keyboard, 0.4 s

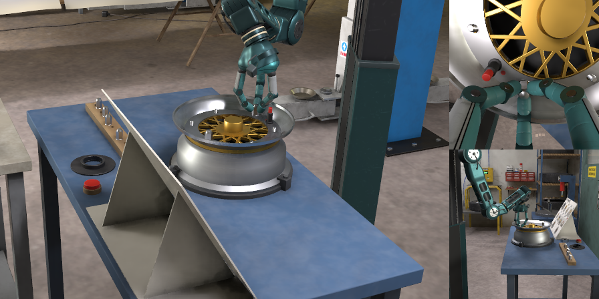R 105 681 1646, 1 100 0, -74 0 68, 10, tips 0 -13 152, 12 7 151, -11 6 152. Base. Camera 813, 2 44 90, 100 -4 0

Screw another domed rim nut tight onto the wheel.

> w1 e40 z3 thumb 0 6 -6 index -6 -3 -6 middle 5 -3 -6
